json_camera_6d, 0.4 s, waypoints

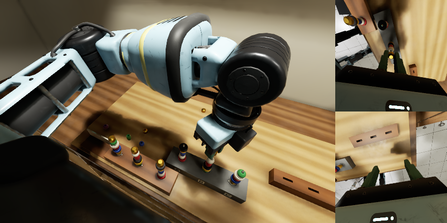R 401 198 233, -1 68 73, 89 34 -31, 70. L 107 89 334, 0 68 74, 84 -40 37, 17. Base. Camera 1267, 0 -68 -74
{"right": {"position": [0.401, 0.198, 0.233], "rotation": [0.457, -0.651, 0.607, 0.890, 0.339, -0.306], "gripper": 0.070}, "left": {"position": [0.107, 0.089, 0.334], "rotation": [-0.545, -0.617, 0.567, 0.838, -0.404, 0.367], "gripper": 0.017}, "base": [0.000, 0.000, 0.000]}

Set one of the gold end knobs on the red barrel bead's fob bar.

{"right": {"position": [0.401, 0.198, 0.233], "rotation": [0.457, -0.651, 0.607, 0.890, 0.339, -0.306], "gripper": 0.070}, "left": {"position": [0.111, 0.101, 0.342], "rotation": [-0.546, -0.617, 0.567, 0.838, -0.404, 0.367], "gripper": 0.000}, "base": [0.000, 0.000, 0.001]}
